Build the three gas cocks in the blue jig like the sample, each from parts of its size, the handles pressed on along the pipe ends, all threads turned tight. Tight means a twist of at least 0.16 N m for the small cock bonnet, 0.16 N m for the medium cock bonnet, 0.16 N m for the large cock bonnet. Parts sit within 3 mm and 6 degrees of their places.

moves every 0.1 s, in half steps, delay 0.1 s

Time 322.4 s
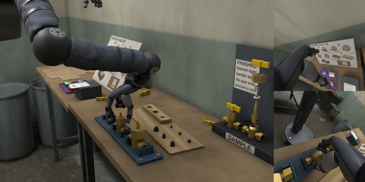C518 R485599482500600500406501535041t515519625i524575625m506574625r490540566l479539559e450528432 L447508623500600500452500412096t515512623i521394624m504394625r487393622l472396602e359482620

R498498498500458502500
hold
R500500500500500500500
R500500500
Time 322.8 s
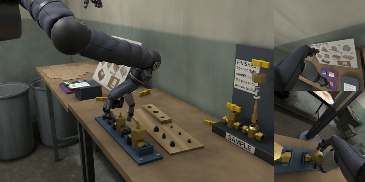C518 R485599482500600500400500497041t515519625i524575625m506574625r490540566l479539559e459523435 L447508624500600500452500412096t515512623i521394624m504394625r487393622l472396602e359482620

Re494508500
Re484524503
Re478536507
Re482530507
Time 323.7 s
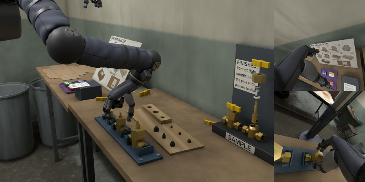C518 R485599482500600500400500498041t515519625i524575625m506574625r490540566l479539559e455529436 L447508623500600500452500412096t515512623i521394624m504394625r487393622l472396602e359482620

Ri500495500
Rt500500499i500494500m500495500
Ri500494500m500500501
Rt500504499i499498499m500499499
Rt501514497i499496498m500496498r500500498l500501499
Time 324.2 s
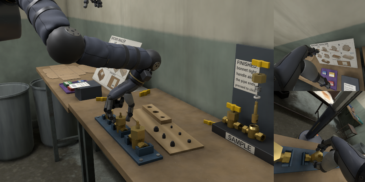C518 R484599482500600500400500498032t515522624i524568626m506569626r490540566l479539559e455529436 L447508623500600500452500412096t515512623i521394624m504394625r487393622l472396602e359482620

Rt502522495i499493498m500492497r500500497l501500497
R500500500500516500500t502523494i499490498m500491497l501501497e496492492
R498500500500556500500r500500497e475496481
R498500500500590500500t502520494i498489497r500500497l501500498
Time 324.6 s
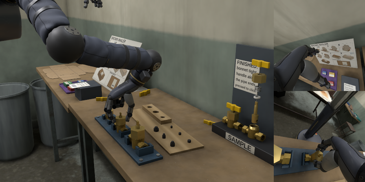C518 R485599482500600500400500508029t515525624i524569625m507569625r490540563l479539557e455528435 L447508623500600500452500412096t515512623i521394624m504394625r487393622l472396602e359482620

R498500500500602500500m499490497l500500498e413542485
R498500500500604498500r500500497l500500498
R498500500500604498500
R500500498500604500500r500501497l500501498
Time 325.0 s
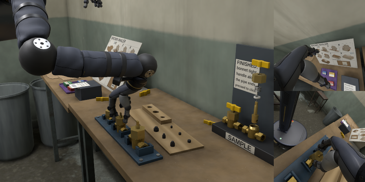C518 R485599482500600500427500568028t515525624i523568625m506569625r490540560l479540554e439535432 L447508623500600500452500412096t515512623i521394624m504394625r487393622l472396602e359482620

R500500498500602500500
R500500498500602500500
R500500498500604500500r499501499l500501498
R500500498498604498500
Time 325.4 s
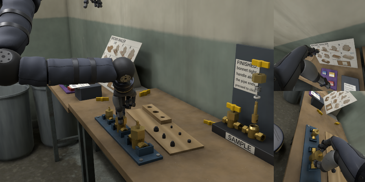C518 R485599482499600500506500600028t515526624i523569625m506569625r490541557l479541552e416541432 L447508623500600500452500412096t515512623i521394624m504394625r487393622l472396602e359482620

R500500498498604498500
R500500498498604498500t502519495r500501499
R500502498498604500500e422532568
R500502498498604500500e441524559
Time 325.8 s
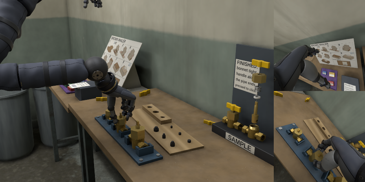C518 R484599482500600500568500573028t515526624i523569625m506569625r490542557l478541551e394548442 L447508623500600500452500412096t515512623i521394624m504394625r487393622l472396602e359482620

R500502498500602500500e459524558
R500500498500586500500e477526553
R500500498498548500500e492516531
R500500498498516500500
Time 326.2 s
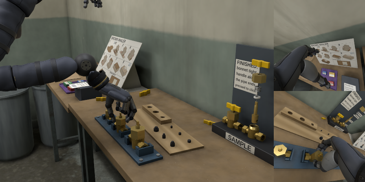C518 R484599482500600501600500505028t516526624i523569625m506569625r490542556l478541551e384554454 L447508623500600500452500412096t515512623i521394624m504394625r487393622l472396602e359482620

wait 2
Rt501512497i500493498m500494498
Rt500502500i500499500m500499500
Rt500499500i500501500m500501500
Rt500498500i499502500m500502500
Rt500497500i499503500m500503500
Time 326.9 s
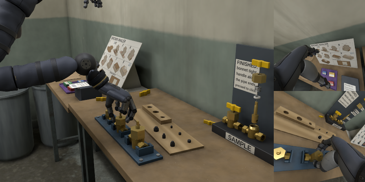C518 R484599482500600500600500502031t516524624i524570625m507570625r490542556l478541551e384554456 L447508623500600500452500412096t515512623i521394624m504394625r487393622l472396602e359482620

Rt500496500i500504500m500504500
Ri500503500m500503500
Rt499497500r500498503l501498503
Rr500498506l500498505
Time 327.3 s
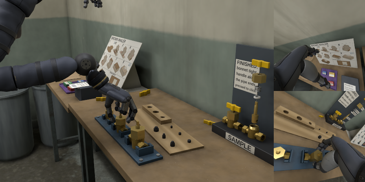C518 R484599482500600500600500502039t516521624i523574625m507574625r490542556l478541551e384554456 L447508623500600500452500412096t515512623i521394624m504394625r487393622l472396602e359482620

Rl500499504
R500500500500484498500l500500502e510478459
R500500500500450500500r500500502l500500502e536430384
R498500500500420502500r500500502
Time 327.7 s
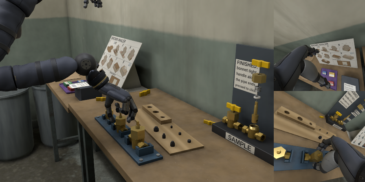C518 R485599482500600500600500503041t515519624i523575625m507575625r490540562l478540555e385553452 L447508623500600500452500412096t515512623i521394624m504394625r487393622l472396602e359482620

R498500498502410502500r500500502e585382365
R500502498502410500500r500500502l501500502e589398403
R500500502502412500500r500500502e590418433
R500498504502424500500r500500502e584438457
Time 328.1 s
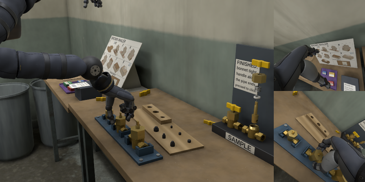C518 R484599482500600499577501564041t515519624i523575625m507575625r490540564l478539557e402530425 L447507623500600500452500412096t515512623i521394624m504394625r487393622l472396602e359482620

R502498502502456500500l500500501
R500498500500484500500
hold
hold
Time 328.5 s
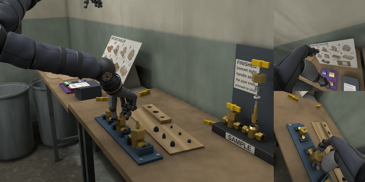C518 R485599482500600500549501587041t515519624i523575625m507575625r490540566l478539559e414522420 L447508623500600500452500412096t515512623i521394624m504394625r487393622l472396602e359482620

Re492508504
Re477530515
Re464552528
Re460562536
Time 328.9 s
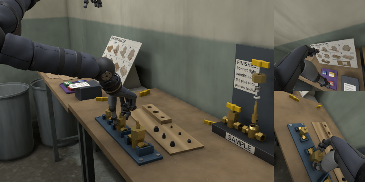C518 R484599482500600499549501587041t515519624i523575625m507575625r490540566l478539559e412525421 L447508623500600500452500412096t515512623i521394624m504394625r487393622l472396602e359482620

Re464560542
R500500500e472552540
Re485530525
R500500500500500500500
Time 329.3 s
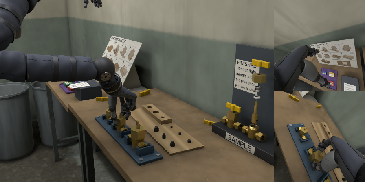C518 R484599482500600500549500587041t515519624i523575625m507575625r490540566l478539559e404537430 L447508623500600500452500412096t515512623i521394624m504394625r487393622l472396602e359482620

hold
hold
hold
R500500500t500505500i500495500m500495500
hold
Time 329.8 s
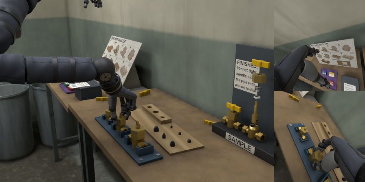C518 R484599482500600500549500587041t515519624i523575625m507575625r490540566l478539559e403538431 L447508623500600500452500412096t515512623i521394624m504394625r487393622l472396602e359482620

Rt500505500i500495500m500495500
Rt500504500i501500500m499500500
Rt500504500i500501500
Rt500504499i500497499m500496499
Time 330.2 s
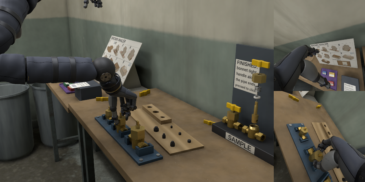C518 R484599482500600500549500587032t515525625i524572626m506572626r490540566l478539559e403538431 L447508623500600500452500412096t515512623i521394624m504394625r487393622l472396602e359482620

Rt501511497i499491498m500491497r500500498l501500498
Rt501518495i499487497m500488496r500500497
R500500500500510500500t501519494m500488496l501500497
R500500498500542500500t501520494r500500497
R498498498500570500500r500500497l501500498e433542556
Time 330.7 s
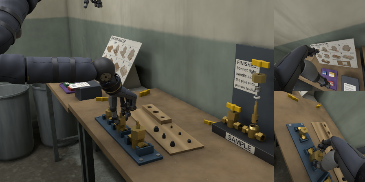C518 R485599482500600500551500586029t515526624i524569625m507570625r490540563l479539557e403539431 L447508623500600500452500412096t515512623i521394624m504394625r487393622l472396602e359482620

R498498500500582500500r500500497l500500498
R498500500500584500500t502519494r500500497l500500498e442546571
R498500500498584500500e461530554
R500500498498572500500t503519494r500501497l500501498e476524545
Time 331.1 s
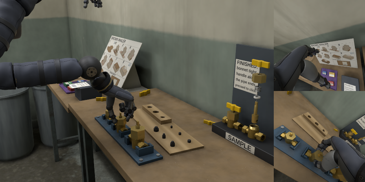C518 R484599482499600501590500544028t514526624i524569625m507570625r490540560l479539554e389548444 L447508623500600500452500412096t515512623i521394624m504394625r487393622l472396602e359482620

R500498498500542500500e489514527
hold
Rr499501499l500501499
hold
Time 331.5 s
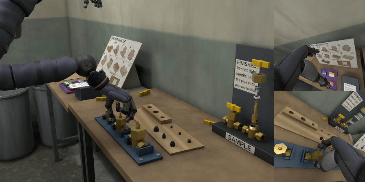C518 R484599482500600500599500511028t515526624i524569625m507570625r490541557l479540552e385552450 L447508623500600500452500412096t515512623i521394624m504394625r487393622l472396602e359482620

Rt502513497i499493499m499493498r500501499
Rt500503500i500498500m500498500r501500500l500499500
Rt500499500i500501500m500501500l500499501
Rt500498500i500502500m500502500r500499501
Rt500497500i500503500m500504500
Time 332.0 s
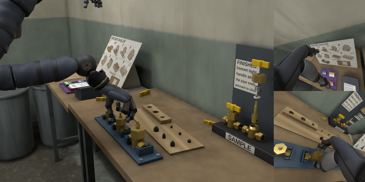C518 R484599482500600500599500512032t515524624i524571625m507571626r491541557l478540552e386551450 L447508623500600500452500412096t515512623i521394624m504394625r487393622l472396602e359482620

Rt500497500i500503500
Rt500497500r500500501
Rt500497500r500500504l501500502
Rr500499504
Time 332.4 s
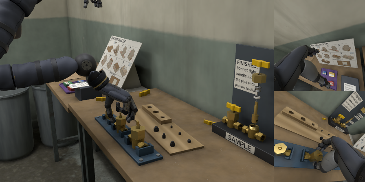C518 R484599482500600500599500512038t515521624i524574625m507574626r490541558l478540553e386551450 L447508623500600500452500412096t515512623i521394624m504394625r487393622l472396602e359482620

Rm499500499r500498503l501499505
R500500500500490498500r500499503l500499504e509484473
R500500500500456498500i499501500l500499504
R500500500500426500500
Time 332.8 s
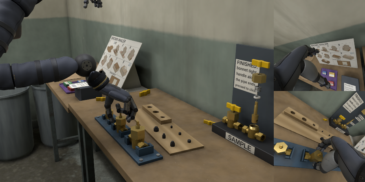C518 R484599482500600500598500519040t515519624i524574625m506574625r491539563l479539558e386550448 L447508624500600500452500412096t515512623i521394624m504394625r487393622l472396602e359482620

R500500498500414502500r500500502
R502500498500412502500e616370387
R502500500502418500500r500501501e599410434
R500500502502424500500r500501501e569462476
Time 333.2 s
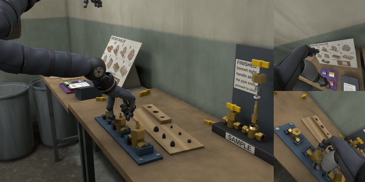C518 R484599481499600499568501574040t515519624i523575625m506574625r491539565l479539559e405527423 L447507623500600500452500412096t515512623i521394624m504394625r487393622l472396602e359482620

R500498504502438500500e542498498
R500498502502466500500
R500498500
hold
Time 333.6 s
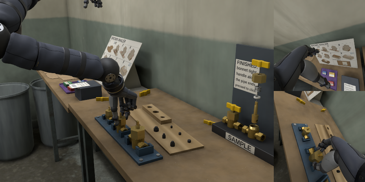C518 R485599482500600500538500593040t515519624i523575625m506574625r491540566l479539559e415523420 L447508623500600500452500412096t515512623i521394624m504394625r487393622l472396602e359482620

hold
R500500500e492510504
Re479530515
Re471546524
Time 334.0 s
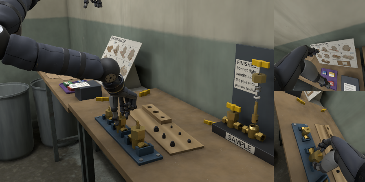C518 R485599482500600500538500593040t515519624i523575625m506574625r491540566l479539559e415524421 L447508623500600500452500412096t515512623i521394624m504394625r487393622l472396602e359482620

Re470550530
Re479534521
hold
hold
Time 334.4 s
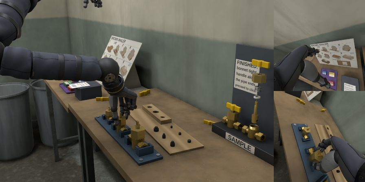C518 R484599482500600500538500593040t515519624i523575625m506574625r491540566l479539559e409533426 L447508623500600500452500412096t515512623i521394624m504394625r487393622l472396602e359482620

hold
Rt500505500i500495500m500496500
hold
Ri500495500m500496500
Rt500504500m500496500
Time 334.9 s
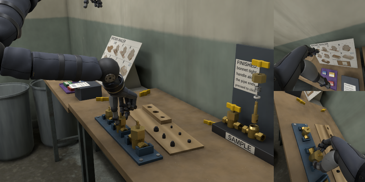C518 R485599482500600500538500593034t515523624i523572626m506572625r491540566l479539559e409533426 L447508623500600500452500412096t515512623i521394624m504394625r487393622l472396602e359482620

Ri500499500m500501500
Ri500497499m500499499
Rt501511497i499493498m500495498r499500498l500501498
Rt501519494i499489497m500490497r500500497l501500497
R500500500500508500500t501519494i499488497l501500497e486510509
R500500500500542500500t501519494m499490497r500500497l501501498e450532529
R498500500498576500500r500500497l500500498
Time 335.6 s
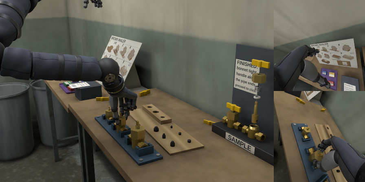C518 R485599482500600500538500592029t515526624i524570625m506570624r490540564l479539557e408534427 L447508623500600500452500412096t515512623i521394624m504394625r487393622l472396602e359482620

R498498500498590498500t502519495l500500498e412562575
R500500498500592498500m500490497r500500497l500500498
R500500498500594500500e439560592
R500500498500584500500r500501497l500501498e464538568
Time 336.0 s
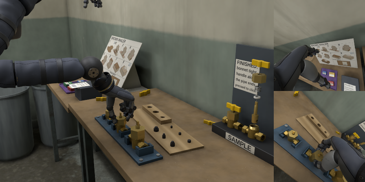C518 R484599482500600500581500559029t515526624i524569625m506570625r490540561l479540554e390546442 L447508623500600500452500412096t515512623i521394624m504394625r487393622l472396602e359482620

R500500498500550500500e484520537
hold
R500500498498502500500t503519494r499501499l500501499
hold
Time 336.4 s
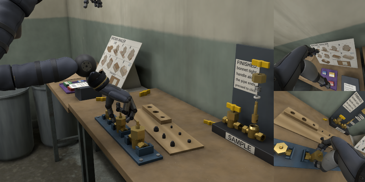C518 R484599482500600501599500514029t515526624i524569625m507570625r491541557l479541552e385552451 L447508623500600500452500412096t515512623i521394624m504394625r487393622l472396602e359482620

hold
Rt501514496i499492498m499493498
Rt500504500i500498500m500498500
Rt500499500i500501500m500501500
Rt500498500i500502500m500502500
Rt500497500i500503500m500503500
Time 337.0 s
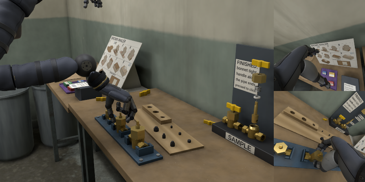C518 R484599482500600500599500514032t516524624i524571625m507571625r490541557l478541552e385552451 L447508623500600500452500412096t515512623i521394624m504394625r487393622l472396602e359482620

Rt500497500i500503500m500503500
Rt500497500r500500501l500499501
Rt500497500m500501500r500500503l500500503
R500498502500492500500r500499503l501498505e507486478
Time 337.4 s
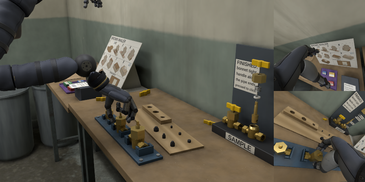C518 R484599482500600500599500514037t516521624i524574625m507574625r490541557l478541552e385552451 L447508623500600500452500412096t515512623i521394624m504394625r487393622l472396602e359482620

R500498502500460500500r501498504l500499503e531446418
R500500500500430500500r500499505
R500502496502414500500l500500502
R500500498502408500500r500501503e618368381
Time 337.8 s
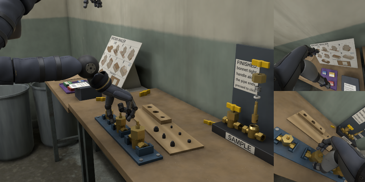C518 R484599482500600499591500541040t515520624i524574625m507574625r490540562l478540556e392541436 L447508624500600500452500412096t515512623i521394624m504394625r487393622l472396602e359482620

R500500500500412502500r500500502e606404428
R502500502500420502500r500500502l500500502e573466476
R502498502502438500500e538506500
R500496502502468498500l501500501
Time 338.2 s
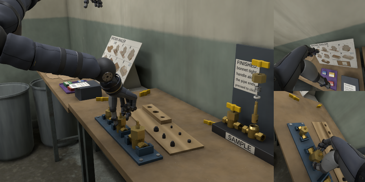C518 R485600482499600499543501590040t515519624i524574625m506574625r490540566l478540558e413523420 L447508623500600500452500412096t515512623i521394624m504394625r487393622l472396602e359482620

hold
R498500498l501499501
hold
hold
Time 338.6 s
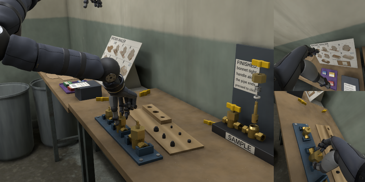C518 R485599482500600500536500593040t515519624i524574625m506574625r490540566l479539559e415524421 L447508623500600500452500412096t515512623i521394624m504394625r487393622l472396602e359482620

Rt500503500i499497500m500497500
Rt500505500i499495500m500496500
Rm500496500
Rt499504500i500495500m500496500
